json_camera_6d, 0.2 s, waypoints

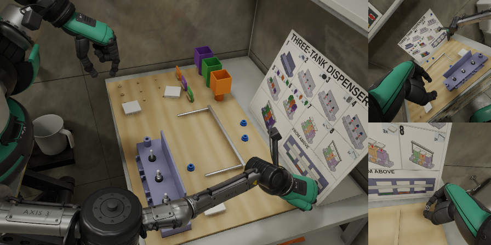R 288 182 836, 8 39 92, 98 14 -15, 1, tips 15 36 124, 16 59 125, 6 44 72, -10 40 63, -21 39 57. L -184 -116 725, 0 73 69, -99 9 -10, 13, tips 15 -27 124, 15 -67 126, 6 -43 74, -10 -40 66, -21 -39 59. Base. Camera 729, 0 -73 -68
{"right": {"position": [0.288, 0.182, 0.836], "rotation": [0.185, -0.911, 0.369, 0.979, 0.139, -0.149], "gripper": 0.001, "thumb": [0.015, 0.036, 0.124], "index": [0.016, 0.059, 0.125], "middle": [0.006, 0.044, 0.072], "ring": [-0.010, 0.040, 0.063], "little": [-0.021, 0.039, 0.057]}, "left": {"position": [-0.184, -0.116, 0.725], "rotation": [0.135, 0.680, -0.721, -0.991, 0.094, -0.096], "gripper": 0.013, "thumb": [0.015, -0.027, 0.124], "index": [0.015, -0.067, 0.126], "middle": [0.006, -0.043, 0.074], "ring": [-0.010, -0.040, 0.066], "little": [-0.021, -0.039, 0.059]}, "base": [0.000, 0.000, 0.000]}

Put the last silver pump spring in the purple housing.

{"right": {"position": [0.286, 0.163, 0.819], "rotation": [0.185, -0.911, 0.369, 0.979, 0.139, -0.149], "gripper": 0.000, "thumb": [0.016, 0.042, 0.123], "index": [0.017, 0.053, 0.123], "middle": [0.006, 0.044, 0.069], "ring": [-0.010, 0.040, 0.061], "little": [-0.021, 0.039, 0.055]}, "left": {"position": [-0.185, -0.116, 0.725], "rotation": [0.135, 0.680, -0.720, -0.991, 0.095, -0.096], "gripper": 0.013, "thumb": [0.015, -0.026, 0.124], "index": [0.015, -0.067, 0.126], "middle": [0.006, -0.044, 0.074], "ring": [-0.010, -0.040, 0.066], "little": [-0.021, -0.038, 0.059]}, "base": [0.000, 0.000, 0.000]}
